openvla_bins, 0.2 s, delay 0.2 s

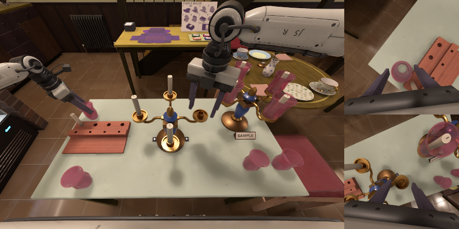R 108 -19 449, -1 64 77, 87 38 -31, 71. L -445 -41 644, 18 48 86, 71 54 -45, 87. Base. Head 0 50. Camera 552, 0 -64 -77

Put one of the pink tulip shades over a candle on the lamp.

128 128 128 128 128 128 141 128 128 128 128 128 128 128 128 128 128 128 128
